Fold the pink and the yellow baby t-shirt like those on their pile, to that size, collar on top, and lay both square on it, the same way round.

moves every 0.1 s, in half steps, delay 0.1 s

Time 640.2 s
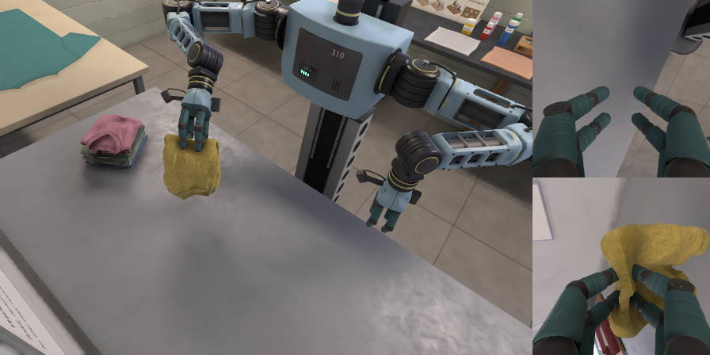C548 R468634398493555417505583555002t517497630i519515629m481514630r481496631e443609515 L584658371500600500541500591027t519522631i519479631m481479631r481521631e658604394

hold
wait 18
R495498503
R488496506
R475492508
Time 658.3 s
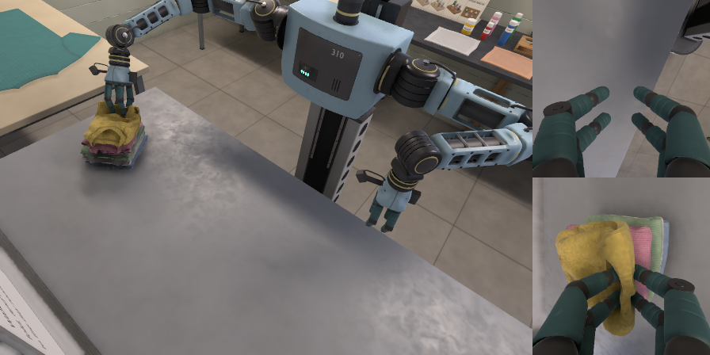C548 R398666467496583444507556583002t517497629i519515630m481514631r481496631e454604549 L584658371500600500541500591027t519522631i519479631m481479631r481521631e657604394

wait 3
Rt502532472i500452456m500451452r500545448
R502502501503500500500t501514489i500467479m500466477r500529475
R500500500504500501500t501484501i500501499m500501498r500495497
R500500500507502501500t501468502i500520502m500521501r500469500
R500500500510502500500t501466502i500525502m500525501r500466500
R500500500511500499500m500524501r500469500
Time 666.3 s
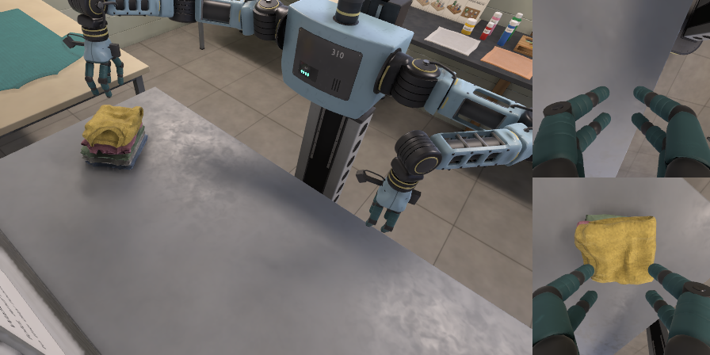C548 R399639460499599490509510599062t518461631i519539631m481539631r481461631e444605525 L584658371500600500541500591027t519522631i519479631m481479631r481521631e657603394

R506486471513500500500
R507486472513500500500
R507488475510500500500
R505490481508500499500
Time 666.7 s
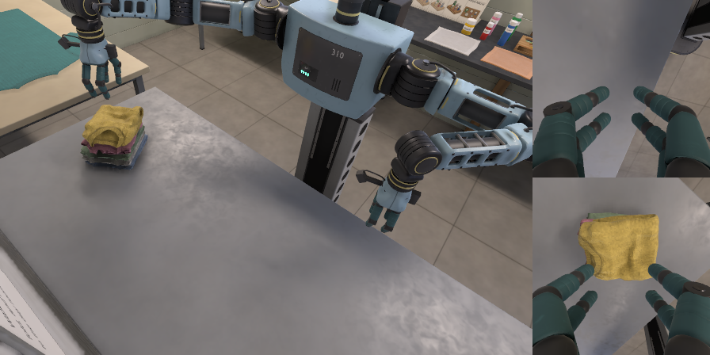C548 R400636455500600497509503600062t518461631i519539631m481539631r481461631e443604517 L584658371500600500541500591027t519522631i519479631m481479631r481521631e657603394

R504494488
R503498493
hold
hold
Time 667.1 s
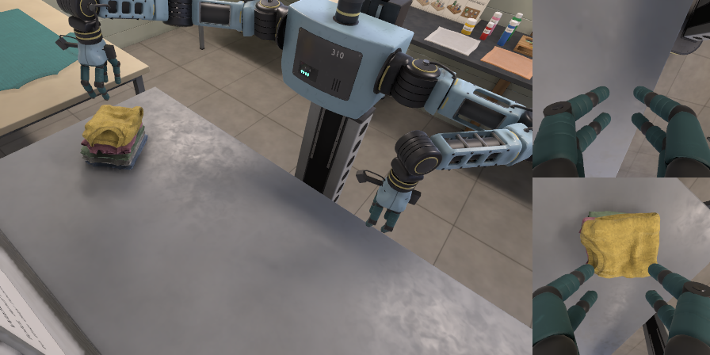C548 R400635453500600500509500600062t518461631i519539631m481539631r481461631e442603513 L584658371500600500541500591027t519522631i519479631m481479631r481521631e657603394

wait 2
R501502506
R497504510497500500500
R495506519493500502500
R491508526490500502500
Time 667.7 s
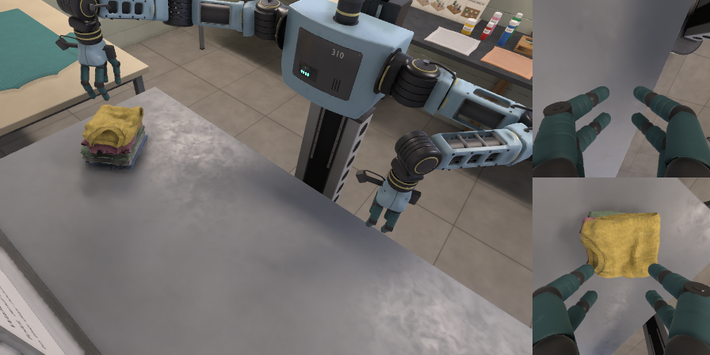C548 R400636453500600500509500600062t518461631i519539631m481539631r481461631e442603513 L584658371500600500541500591027t519522631i519479631m481479631r481521631e657603394

R487510536486500501500
R484512541483500502500
R483514546483500502500
R481516549482500503500
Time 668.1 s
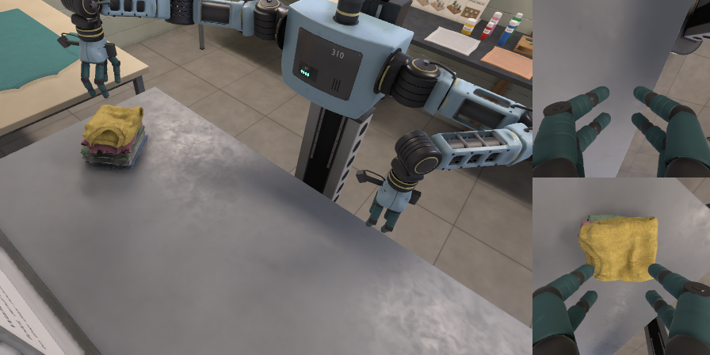C548 R398637457499600494509506599062t518461631i519539631m481539631r481461631e443604519 L584658371500600500541500591027t519522631i519479631m481479631r481521631e657603394

R481516549482500503500
R482516547480502502500
R485514544483500502500
R486512540484500500500
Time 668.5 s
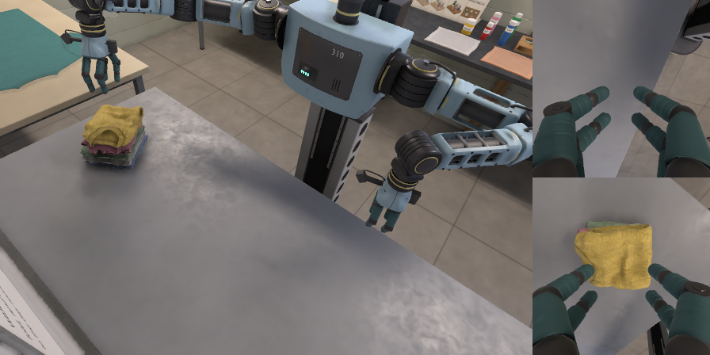C548 R395639464498599484508516598062t518461631i519539631m481539631r481461631e445605528 L584658371500600500541500591027t519522631i519479631m481479631r481521631e657603394

R490510531489500501500
R492508522492500501500
hold
R498502509
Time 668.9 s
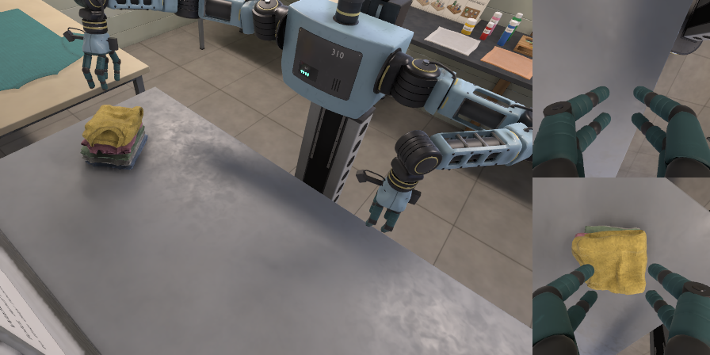C548 R393641469498597477509523597062t518461631i519539631m481539631r481461631e447605534 L584658371500600500541500591027t519522631i519479631m481479631r481521631e657603394

hold
hold
R502502501
hold
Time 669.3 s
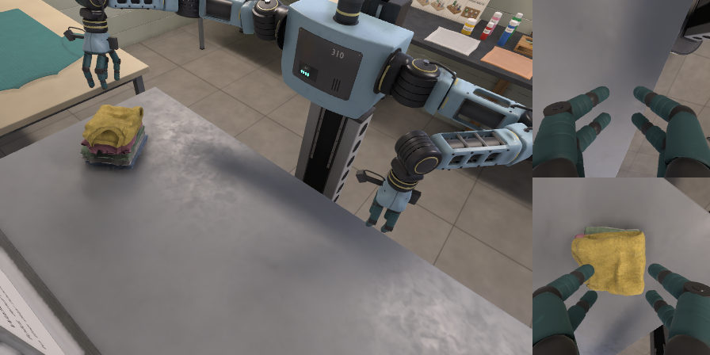C548 R392641470498597476509524597062t518461631i519539631m481539631r481461631e447605535 L584658371500600500541500591027t519522631i519479631m481479631r481521631e657603394

R502502501
R505504507497500500500
R509508515
R514516530494502501500
R519526544492502501500
R523532555489502501500
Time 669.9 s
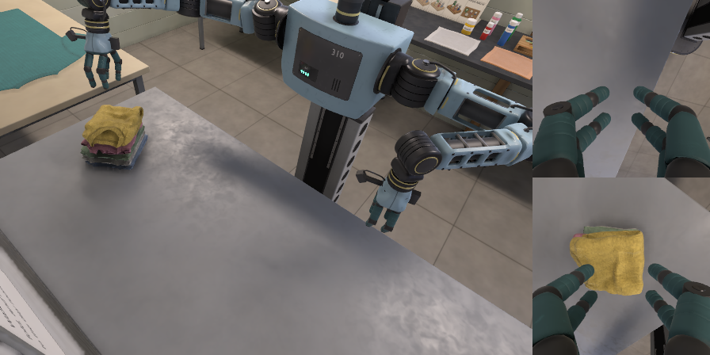C548 R393642471497597475509525596062t518461631i519539631m481539631r481461631e448605538 L584658371500600500541500591027t519522631i519479631m481479631r481521631e657603394

R526538563487500500500
R527542565487500500500
R525546564487500500500
R521546556487502500500
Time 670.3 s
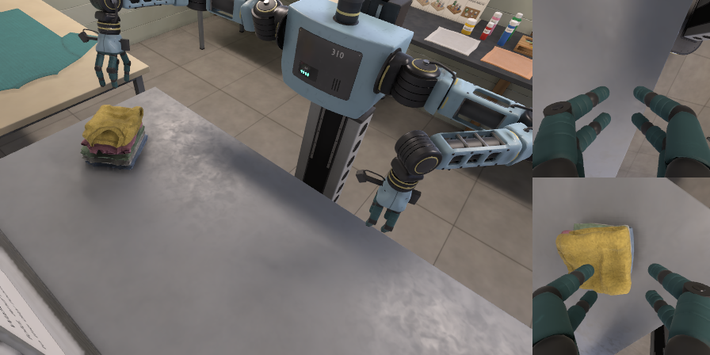C548 R397647480497595469509531595062t518461631i519539631m481539631r481461631e454602548 L584658371500600500541500591027t519522631i519479631m481479631r481521631e657603394

R517546545487502500500
R512546536489500501500
R507546526489500501500
R505546519492500501500
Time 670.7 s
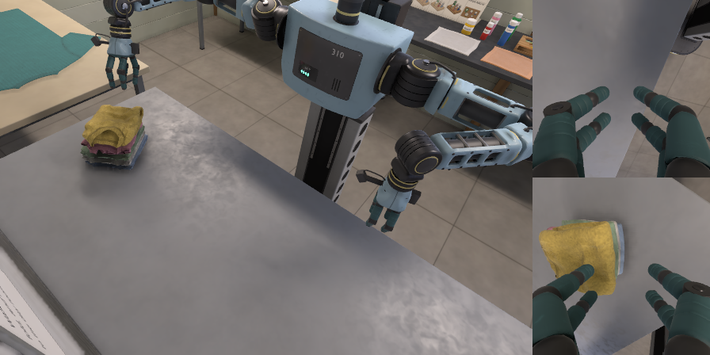C548 R399654487496593463510537592062t518461631i519539631m481539631r481461631e460599556 L584658371500600500541500591027t519522631i519479631m481479631r481521631e657603394

R503548515492500501500
R503548513492500501500
R501548511
R501544508494500501500
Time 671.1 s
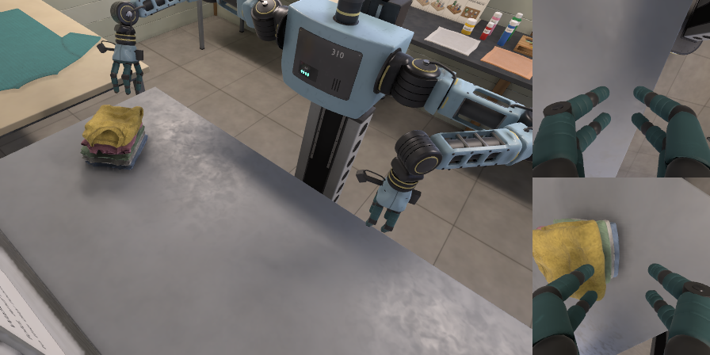C548 R400661490496591459509542591062t518461631i519539631m481539631r481461631e462598558 L584658371500600500541500591027t519522631i519479631m481479631r481521631e657603394

R502542507
R500538503
R502536501
R501534498
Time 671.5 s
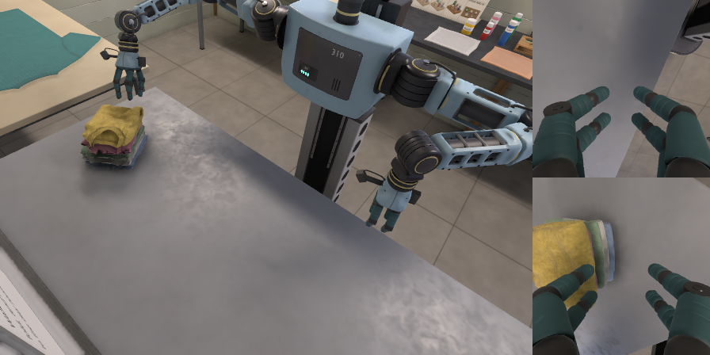C548 R400667491496590456509544589062t518461631i519539631m481539631r481461631e462598558 L584658371500600500541500591027t519522631i519479631m481479631r481521631e657603394

R501532496
R501528496
R501522496
hold
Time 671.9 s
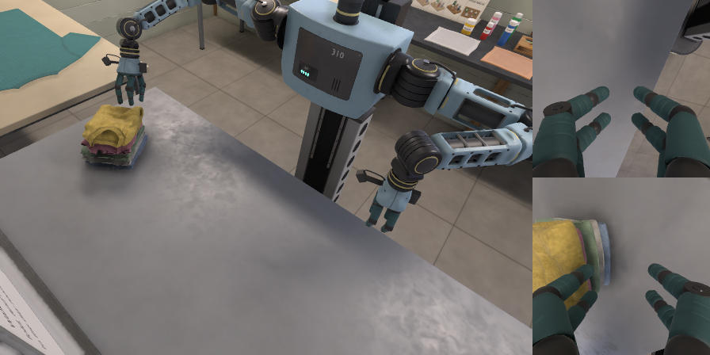C548 R400672490496590456509544589062t518461631i519539631m481539631r481461631e461599557 L584658371500600500541500591027t519522631i519479631m481479631r481521631e657603394

hold
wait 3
R501500498
R501500496
R501502493
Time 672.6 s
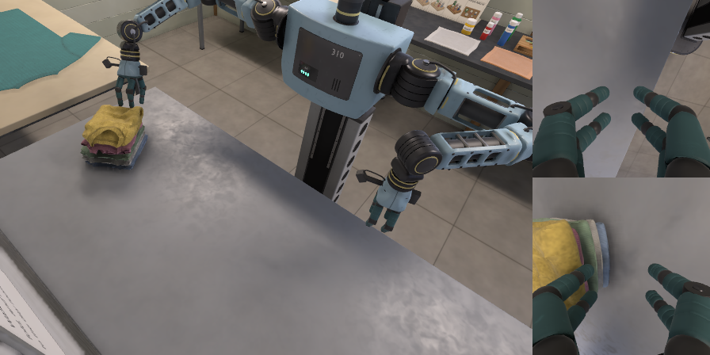C548 R400673490496590457509544589062t518461631i519539631m481539631r481461631e461599556 L584658371500600500541500591027t519522631i519479631m481479631r481521631e657603394

R500502490
R499502489
R500500487
R500500487
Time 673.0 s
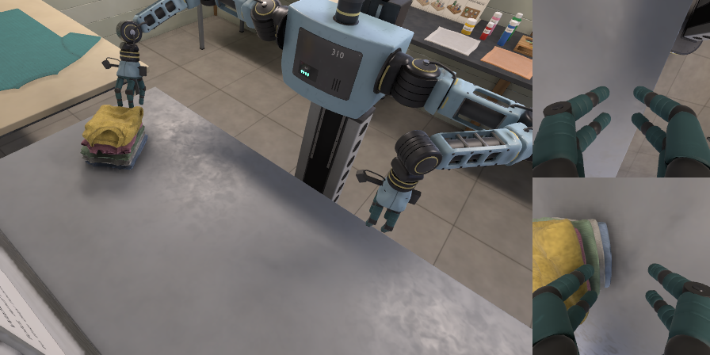C548 R400673488496590456509544589062t518461631i519539631m481539631r481461631e460600556 L584658371500600500541500591027t519522631i519479631m481479631r481521631e657603394

R500500487
R500502484
R500502484
R500502484499500502500
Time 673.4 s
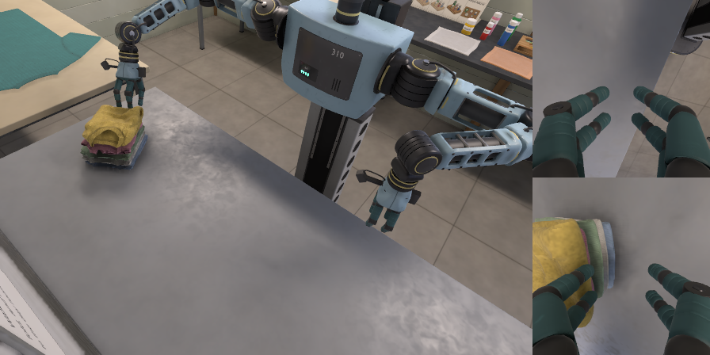C548 R399673486496590457509544590062t518461631i519539631m481539631r481461631e459600555 L584658371500600500541500591027t519522631i519479631m481479631r481521631e657603394

R499502486
R500500487
R499500489
R500500490
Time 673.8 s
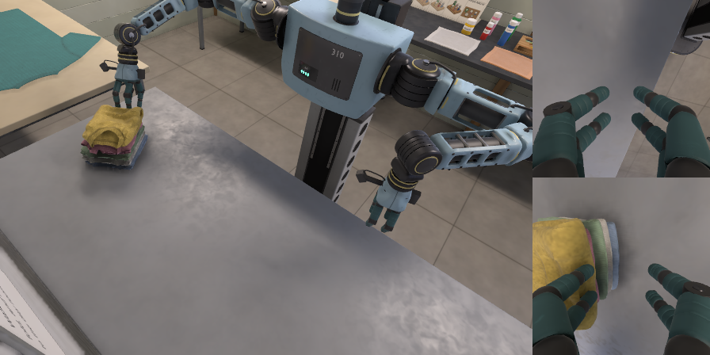C548 R399673484495590456509544589062t518461631i519539631m481539631r481461631e458601554 L584658371500600500541500591027t519522631i519479631m481479631r481521631e657603394

hold
R502502494
R501502496
hold
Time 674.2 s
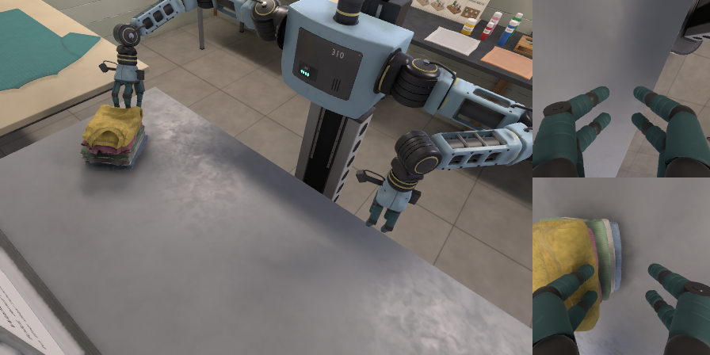C548 R399673483495590456509544589062t518461631i519539631m481539631r481461631e458601553 L584658371500600500541500591027t519522631i519479631m481479631r481521631e657603394

hold
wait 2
R502500504
R501500508
R502500517
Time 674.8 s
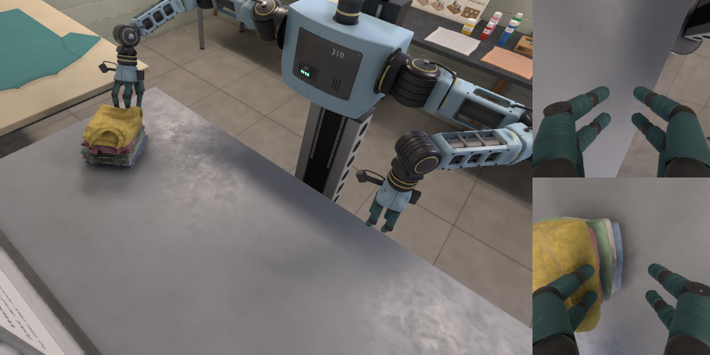C548 R399673482495590456509544589062t518461631i519539631m481539631r481461631e458601553 L584658371500600500541500591027t519522631i519479631m481479631r481521631e657603394

R502500523
R503500528
R503500528
R503500525
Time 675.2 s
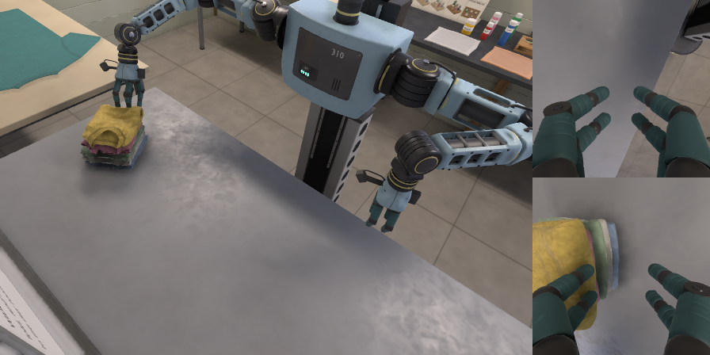C548 R399673485495590456509544589062t518461631i519539631m481539631r481461631e459600554 L584658371500600500541500591027t519522631i519479631m481479631r481521631e657603394

R502500523501500498500
R500492518
R501484514e508500509
R502470510503500500500e508502509
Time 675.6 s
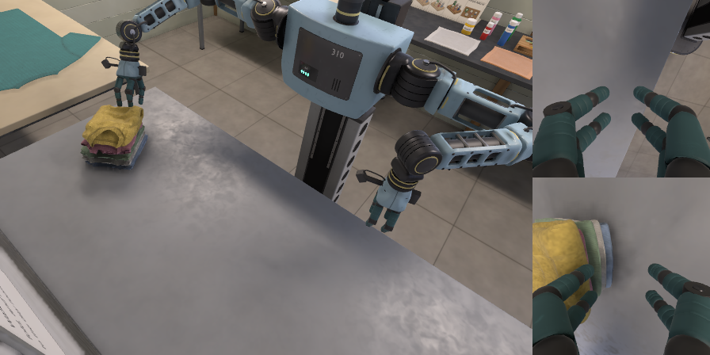C548 R399673489496590456509544589062t518461631i519539631m481539631r481461631e460599556 L584658371500600500541500591027t519522631i519479631m481479631r481521631e657603394

R502458507504500498500
R502448504506500499500
R500444503506500499500
R498446499506500499500
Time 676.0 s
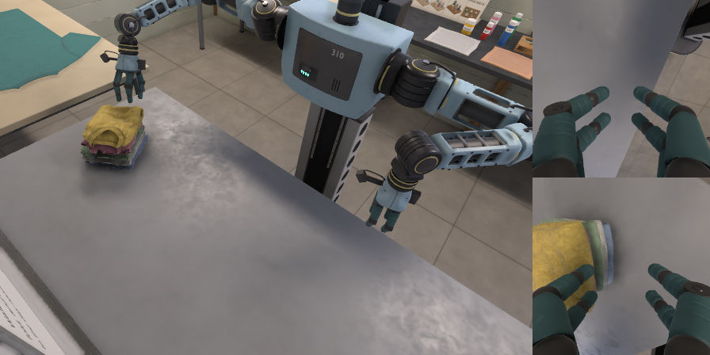C548 R399667490496591458509542590062t518461631i519539631m481539631r481461631e462599557 L584658371500600500541500591027t519522631i519479631m481479631r481521631e657604394

R498446493506500499500
R495448483508498499500
R495448475508498499500
R492446465511498499500
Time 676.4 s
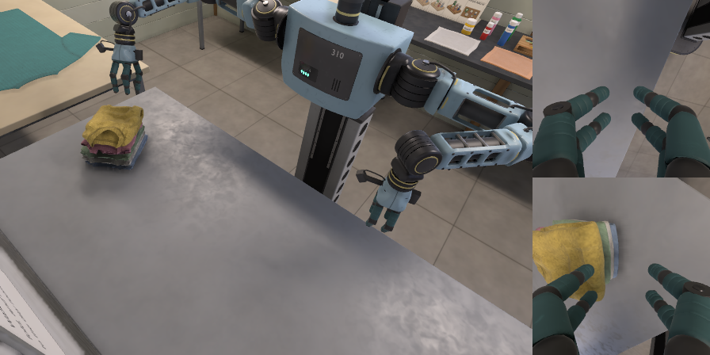C548 R399659489496592461509539591062t518461631i519539631m481539631r481461631e461599557 L584658371500600500541500591027t519522631i519479631m481479631r481521631e657604394

R490446458511500499500
R488448454511500499500
R487450453511500499500
R487454453511500499500
